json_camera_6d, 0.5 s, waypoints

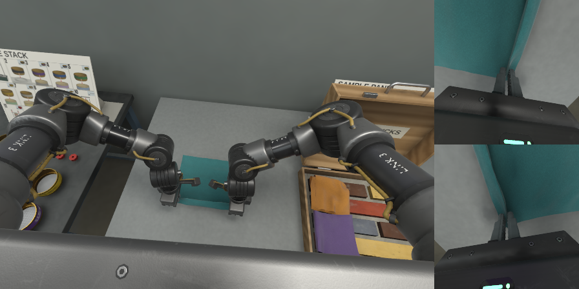R 67 226 756, 0 54 84, 14 -83 54, 7. L -152 201 773, 0 54 84, -13 83 -54, 7. Base. Head 4 57. Camera 778, 0 -54 -84
{"right": {"position": [0.067, 0.226, 0.756], "rotation": [-0.990, -0.117, 0.077, 0.139, -0.831, 0.539], "gripper": 0.007}, "left": {"position": [-0.152, 0.201, 0.773], "rotation": [0.992, 0.107, -0.073, -0.130, 0.833, -0.539], "gripper": 0.007}, "base": [0.000, 0.000, 0.000], "head": [0.069, 1.000]}

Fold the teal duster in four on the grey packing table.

{"right": {"position": [0.067, 0.226, 0.756], "rotation": [-0.990, -0.117, 0.075, 0.139, -0.833, 0.535], "gripper": 0.004}, "left": {"position": [-0.152, 0.202, 0.773], "rotation": [0.992, 0.107, -0.073, -0.130, 0.835, -0.535], "gripper": 0.008}, "base": [0.000, 0.000, 0.001], "head": [0.071, 1.003]}
